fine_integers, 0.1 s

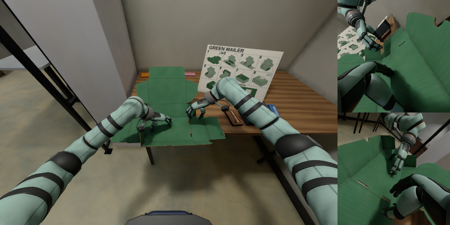R 575 -137 835, -9 0 -100, 15 99 -1, 34, tips 12 16 105, 18 63 105, 4 63 105. L 544 39 792, 2 -2 -100, -37 93 -3, 81, tips 13 10 102, 17 -89 104, 4 -91 105. Base. Head 0 34. Camera 198 0 1279, 68 0 -73, 0 -100 0
57461,-13711,83502,-2329,-30448,125,3429,1208,1583,10467,1767,6259,10543,367,6285,10543,54373,3942,79249,-5957,30732,-428,8060,1308,1046,10215,1749,-8919,10382,353,-9064,10476,0,0,0,-17,5950

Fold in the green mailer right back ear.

59760,-13309,82936,-2188,-30360,142,3434,1219,1557,10468,1763,6305,10590,370,6250,10480,54366,3955,78281,-5992,30829,-227,7245,1410,610,10284,1806,-8953,10351,352,-8671,10688,2,-4,-1,-13,5950
